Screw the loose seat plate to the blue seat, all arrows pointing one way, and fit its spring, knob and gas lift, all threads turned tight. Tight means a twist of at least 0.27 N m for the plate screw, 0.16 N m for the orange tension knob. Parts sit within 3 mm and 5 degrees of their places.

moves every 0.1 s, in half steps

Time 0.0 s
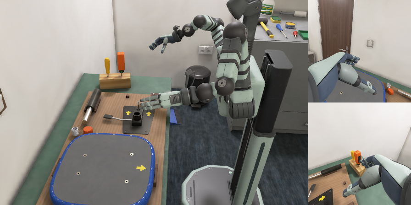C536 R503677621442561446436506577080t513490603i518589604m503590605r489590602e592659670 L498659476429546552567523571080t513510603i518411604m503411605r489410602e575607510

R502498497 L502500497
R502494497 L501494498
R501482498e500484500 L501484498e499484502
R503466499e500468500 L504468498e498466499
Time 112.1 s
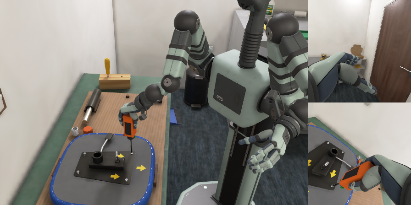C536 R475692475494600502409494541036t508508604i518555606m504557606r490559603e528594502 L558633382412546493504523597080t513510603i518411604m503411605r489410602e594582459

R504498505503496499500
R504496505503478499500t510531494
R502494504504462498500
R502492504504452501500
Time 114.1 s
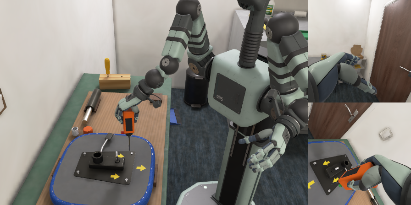C536 R475680465494600503403495478036t513508605i517556605m503556605r489556602e530586516 L558633382412546493504523597080t513510603i518411604m503411605r489410602e594582459

R500476409502476501500
R499494406502474501500t498531494
R498512408502476501500
R499522421499480502500
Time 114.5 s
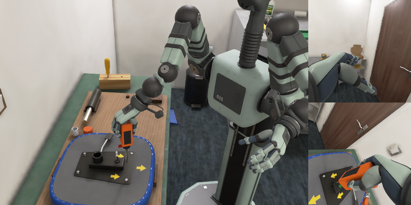C536 R475680447494600503407496463036t513508605i517556605m503556605r489556602e529591506 L558633382412546493504523597080t513510603i518411604m503411605r489410602e594582459

R499526440499484502500
R501526465500490500500
R500524488500496500500
R502514501
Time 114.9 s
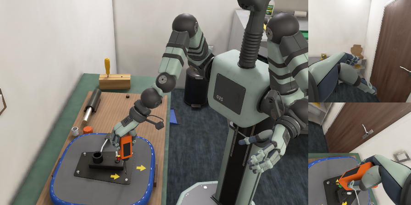C536 R475687438494600502410495456036t512508605i517556605m503556605r489556602e527596500 L558633382412546493504523597080t513510603i518411604m503411605r489410602e594582459

hold
hold
R501496503
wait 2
R503502499497500501500
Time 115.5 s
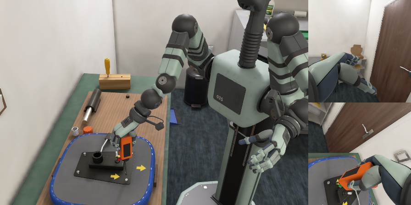C536 R475687438494600502410495456036t512508605i517556605m503556605r489556602e526597499 L558633382412546493504523597080t513510603i518411604m503411605r489410602e594582459

R502506497496500499500
R502508497496500499500
R501504498t498531493
hold
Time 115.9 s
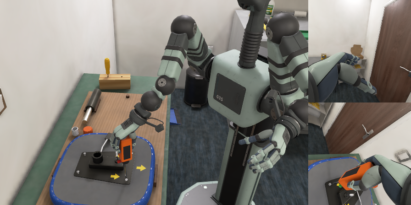C536 R475689437494600500410494456036t512508605i517556605m503556605r489556602e525598499 L558633382412546493504523597080t513510603i518411604m503411605r489410602e594582459

R503498502
hold
hold
R503496502498500499500
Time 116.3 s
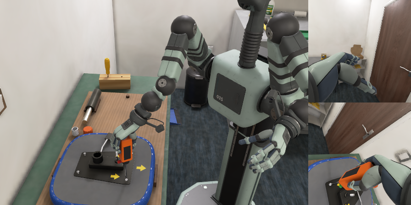C536 R475689437494600499410494456036t511508604i517556605m503556605r489556602e525598499 L558633382412546493504523597080t513510603i518411604m503411605r489410602e594582459

R504498501
R504498501
hold
hold
hold
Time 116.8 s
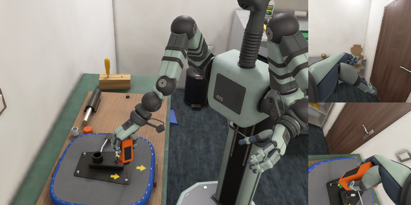C536 R476689436494600499410494456036t511508604i517556605m503556605r489556602e525598499 L558633382412546493504523597080t513510603i518411604m503411605r489410602e594582459

R501502503
R499508502
R499512502
R501512503
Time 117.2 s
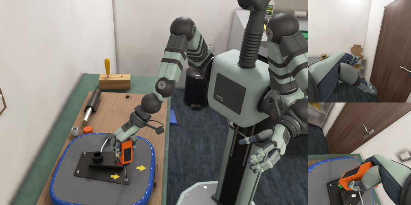C536 R475691436494600499410494456036t511507604i517556605m503556605r489556602e525599498 L558633382412546493504523597080t513510603i518411604m503411605r489410602e594582459

R502514504
R502514504500500500500
R501516503
hold
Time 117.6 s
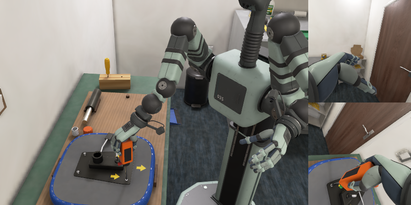C536 R475691436494600498410493456036t510507604i517556605m503556605r489557602e524599497 L559633382412546493504523597080t513510603i518411604m503411605r489410602e594582459

R499516504
hold
R501516506t501531494i500481493
hold
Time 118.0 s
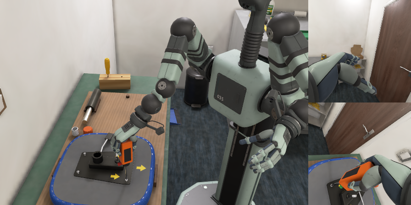C536 R475691436494600498410494456036t510507604i517556605m503556605r489557602e524599497 L558633382412546493504523597080t513510603i518411604m503411605r489410602e594582459

R501516506
hold
R501516506
hold
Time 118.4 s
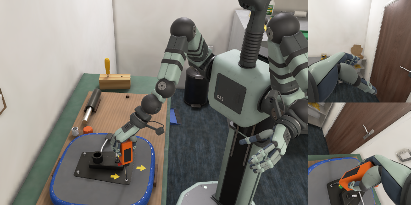C536 R475691436494600498410494456036t511507604i518556605m503556605r489557602e524599497 L558633382412546493504523597080t513510603i518411604m503411605r489410602e594582459

R501516506500502500500
hold
hold
R501516506t502531494
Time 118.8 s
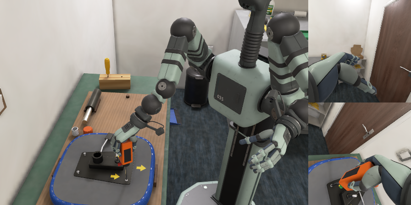C536 R475692436494600498410494457036t511507604i518556605m503556605r489557602e524600497 L558633382412546493504523597080t513510603i518411604m503411605r489410602e594582459

hold
R501516506
hold
R502516504
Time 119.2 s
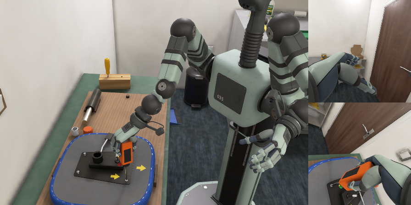C536 R475692436494600498410494457036t511507604i518556605m503556605r489557602e524600497 L558633382412546493504523597080t513510603i518411604m503411605r489410602e594582459

hold
R501516506
R501516506
R501516506t503532494
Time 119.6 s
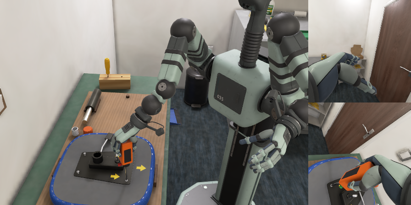C536 R475692436494600498410494457036t511507604i518556605m503556605r489557602e524600497 L558633382412546493504523597080t513510603i518411604m503411605r489410602e594582459

hold
hold
R501516506
hold
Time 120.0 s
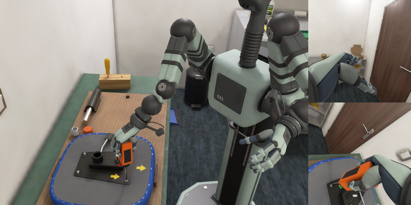C536 R475692436494600498410494457036t511507604i518556605m503556605r489556602e524600497 L558633382412546493504523597080t513510603i518411604m503411605r489410602e594582459

R502516504500502500500
hold
hold
R501516506
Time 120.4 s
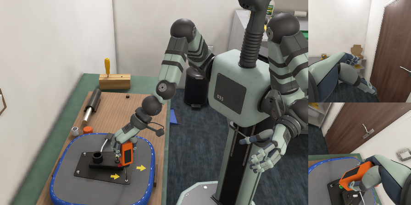C536 R475692436494600498410493457036t510507604i518556605m503556605r489557602e524600497 L558633382412546493504523597080t513510603i518411604m503411605r489410602e594582459

R499498502
hold
Rt506531495m501486494
hold
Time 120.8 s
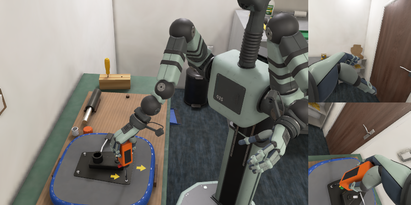C536 R475692435494600497410494456036t507507604i518555605m504557605r490559603e524600497 L558633382412547493504523597080t513510603i518411604m503411605r489410602e594582459

Rt510531494
R503498507502496501500
R503496507503480502500
R501494506505464503500t510531494
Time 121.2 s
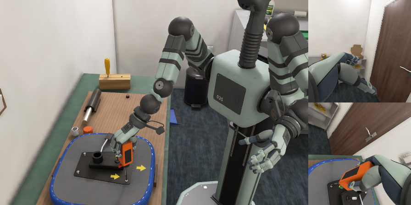C536 R475692436494600498415494447036t511507604i518556605m504556605r490557603e523599499 L558633382412546493504523597080t513510603i518411604m503411605r489410602e594582459

R501492506505452503500
R501490503502450504500
R501490503501454503500t503532494
R502488501502464501500
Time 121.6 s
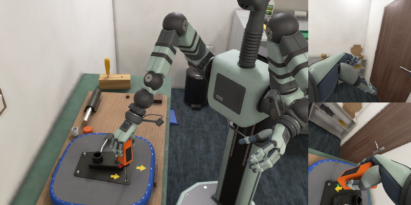C536 R475691436493600498436494424036t517507604i518556605m504555605r489555602e518597505 L558633382412546493504523597080t513510603i518411604m503411605r489410602e594582459

R502484501502476501500t499532494i499480492m500488494
R502480501500486500500
hold
R502494504500498500500t498532494r501496499
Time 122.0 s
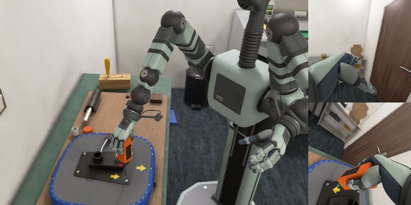C536 R475689436494600498446495416036t516507605i518556605m504555605r489555602e517596509 L558633382412546493504523597080t513510603i518411604m503411605r489410602e594582459

hold
hold
R491484503500502500500
R476474508500506500500
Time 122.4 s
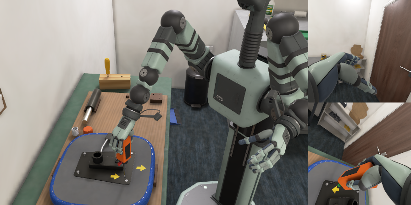C536 R475688436494600498446495416036t515507605i518556605m504556605r490555602e517596509 L558633382412546493504523597080t513510603i518411604m503411605r489410602e594582459

R450476515500512500500t498532494
R426488521500516500500
R413494524500518500500
R407494525501520503500
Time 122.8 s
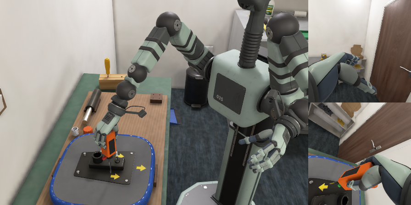C536 R458685440493600499436495423036t514507605i518556605m504556605r490555603e512599510 L558633382412546493504523597080t513510603i518411604m503411605r489410602e594582459

R405492524501522503500
R408490523501522503500
R407490525499520502500
R410490524499520502500t498532494r500495498
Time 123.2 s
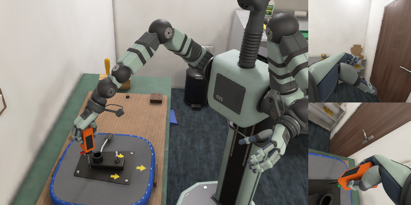C536 R440684443492600500426494433036t514507605i518556605m504556605r490556603e506605509 L558633382412546493504523597080t513510603i518411604m503411605r489410602e594582459

R421494522502518501500
R439500517502514501500
R465508510499508502500
R487514506499504502500
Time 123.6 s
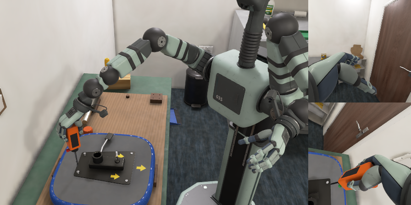C536 R426685446492600502420495441036t513507605i517556605m504556605r490556602e500612507 L558633382412547493504523597080t513510603i518411604m503411605r489410602e594582459

R499510502
hold
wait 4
R504496501
hold
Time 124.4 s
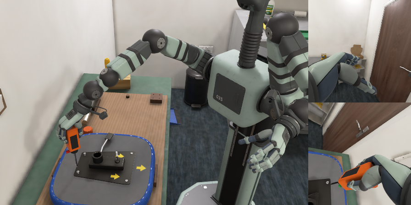C536 R426687446492600501419494441036t513507605i517556605m504556605r490556602e500614507 L558633382412546493504523597080t513510603i518411604m503411605r489410602e594582459

hold
Rt498532494
hold
hold
R506500499498500499500
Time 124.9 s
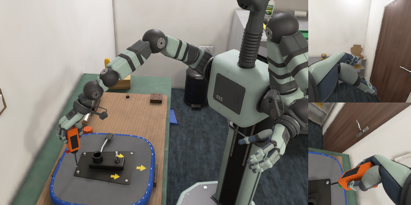C536 R426687446492600501419494441036t512507605i517556605m504556605r489556602e500614507 L558633382412546493504523597080t513510603i518411604m503411605r489410602e594582459

R507506497
R508508496497500501500
R505506496497500501500
hold
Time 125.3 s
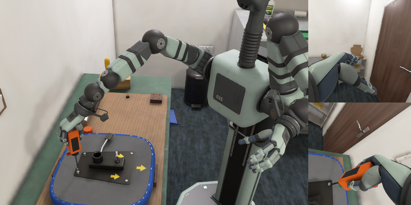C536 R427689445492600499419493441036t512507605i517556605m504556605r489556602e499614506 L558633382412546493504523597080t513510603i518411604m503411605r489410602e594582459

hold
hold
R504496501498500499500
hold
R504496501
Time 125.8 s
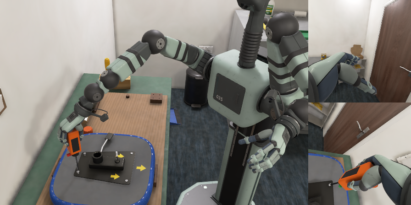C536 R427689445493600499419493441036t512507605i517556605m504556605r489556602e499615507 L558633382412546493504523597080t513510603i518411604m503411605r489410602e594582459

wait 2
R504498501
R503506499
R503512499
R502512501
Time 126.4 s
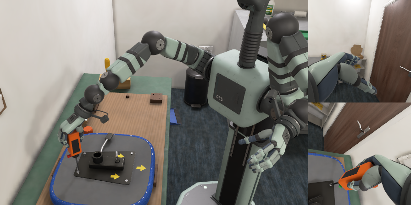C536 R427691444493600499419493441036t511507605i517556605m504556605r489556602e499615506 L558633382412546493504523597080t513510603i518411604m503411605r489410602e594582459

R503512502
R502514504
R501516503
R501518503t501532494m500487493
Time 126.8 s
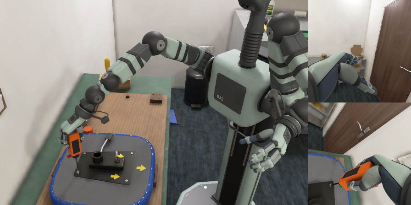C536 R427691444492600498419492441036t511507604i517556605m504556605r489557602e499616506 L559633382412546493504523597080t513510603i518411604m503411605r489410602e594582459

R501520503
R501520506
R501520506
R501520506500502500500
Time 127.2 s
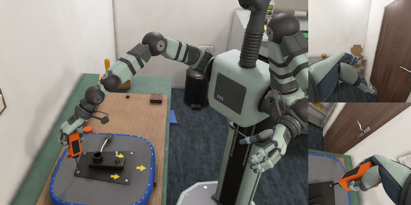C536 R427691444492600498419493441036t511507604i517556605m503556605r489556602e498617506 L558633382412546493504523597080t513510603i518411604m503411605r489410602e594582459

hold
R501522506
hold
hold
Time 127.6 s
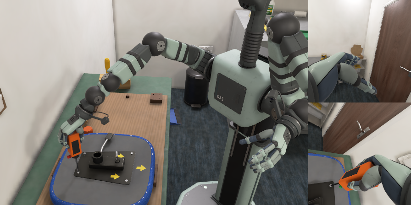C536 R427692444492600498419492442036t511507604i517556605m503556605r489556602e499617505 L558633382412546493504523597080t513510603i518411604m503411605r489410602e594582459

hold
hold
hold
R501520506
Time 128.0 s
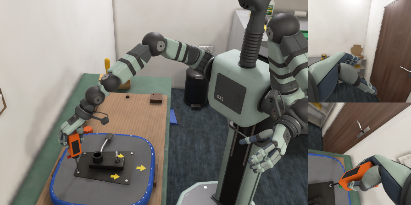C536 R427692444492600498419492442036t511507604i517556605m503556605r489556602e498617505 L558633382412546493504523597080t513510603i518411604m503411605r489410602e594582459

hold
R501520506t502532494r501495499
hold
R501522506501502498500
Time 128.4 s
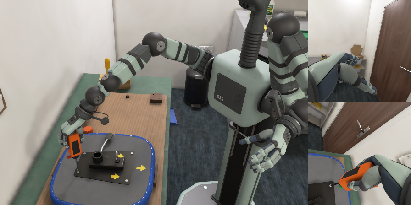C536 R427692444492600498419492442036t511507605i517556605m503556605r490557602e498617505 L558633382412546493504523597080t513510603i518411604m503411605r489410602e594582459

hold
hold
hold
hold
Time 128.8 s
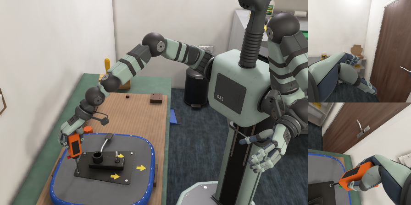C536 R427692444492600498418493443036t511507605i517556605m503556605r490557602e498617505 L558633382412546493504523597080t513510603i518411604m503411605r489410602e594582459

hold
R501522506
hold
hold
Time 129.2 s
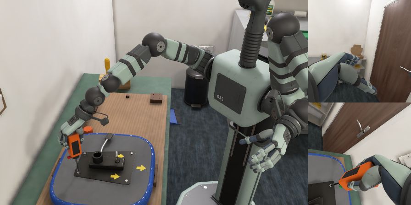C536 R427693444492600498418493443036t511507605i517556605m503556605r490557602e498617505 L558633382412546493504523597080t513510603i518411604m503411605r489410602e594582459

hold
hold
R501520506
R499498502500500500500t504532494
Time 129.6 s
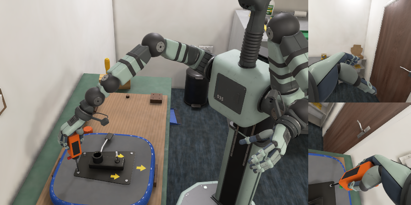C536 R427693444492600498419493442036t510507604i518556605m503556605r490557603e498617505 L558633382412546493504523597080t513510603i518411604m503411605r489410602e594582459

hold
Rt507531494
hold
Rt510531495r500491497
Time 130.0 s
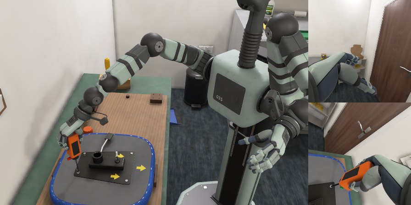C536 R427693443493600498420493441036t508508604i518555605m503557605r490559603e498617506 L558633382412547493504523597080t513510603i518411604m503411605r489410602e594582459

hold
R501498506503492502500t511531494r500492498
R501496506505474503500
R501494506505458503500
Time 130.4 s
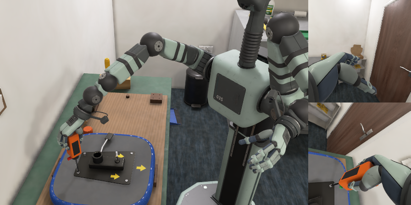C536 R427693444493600498426494433036t511507604i518555605m503557605r490558603e497617507 L558633382412546493504523597080t513510603i518411604m503411605r489410602e594582459

R503492507505450503500
R503490502503450502500
R504488501503456502500t502532494
R506486499502468501500
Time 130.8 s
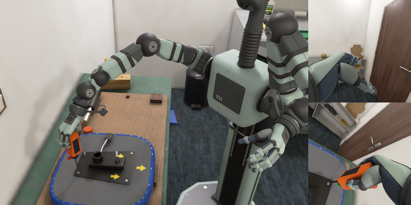C536 R427692444493600499453495412036t516507605i517556605m503555605r490555602e493620511 L558633382412547493504523597080t513510603i518411604m503411605r489410602e594582459

R506482502502480501500t499532494m501488494r500496499
R506482502500490500500
hold
Rt498531494
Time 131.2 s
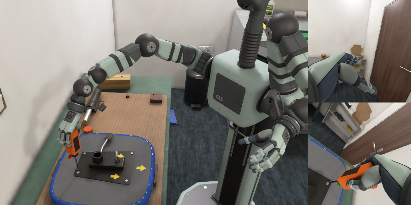C536 R427689444493600498462495408036t516507605i517556605m503556605r490555602e492621513 L558633382412546493504523597080t513510603i518411604m503411605r489410602e594582459

hold
hold
R503488507
R505476518499504502500
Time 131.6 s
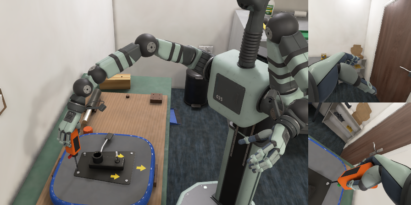C536 R427689444493600498461496408036t515507605i517556605m503556605r490555602e492620513 L558633382412546493504523597080t513510603i518411604m503411605r489410602e594582459

R507474540499508502500
R509482566501514503500t498531494r500495499
R510488583501516503500
R511490589499518502500
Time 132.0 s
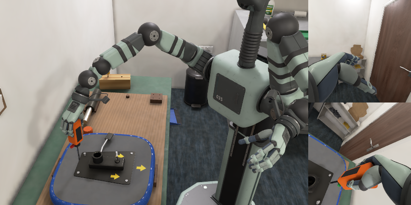C536 R428685456491600499454494411036t514507605i517556605m503556605r490556603e495611520 L558633382412546493504523597080t513510603i518411604m503411605r489410602e595582459

R509496580499516502500
R508500568501514503500t498531494r501494498
R506506542502510501500
R504514519
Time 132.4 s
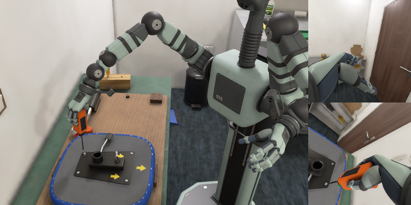C536 R429686470489599499445493417036t514507605i517556605m503556605r490556603e498604528 L558633383412546493504523597080t513510603i518411604m503411605r489410602e594582459

R504514505
hold
Rt497532493
hold
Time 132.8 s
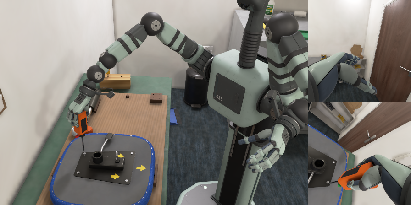C536 R429688471490599500445494417036t514507605i517556605m503556605r490556603e497605528 L558633382412547493504523597080t513510603i518411604m503411605r489410602e594582459

hold
hold
hold
R501496498
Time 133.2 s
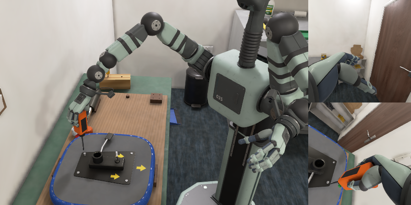C536 R429688471490599500445494417036t512507605i517556605m503556605r490556603e498605528 L558633382412546493504523597080t513510603i518411604m503411605r489410602e594582459

hold
hold
R504496501
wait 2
R506500499497500498500
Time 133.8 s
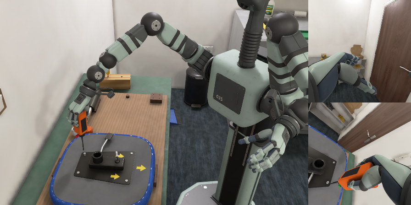C536 R429688471490599499445494417036t512507605i517556605m503556605r490556603e497605528 L558633382412546493504523597080t513510603i518411604m503411605r489410602e594582459

R506502499495500497500
R507502500
R506500499498500499500
R506498499498500499500
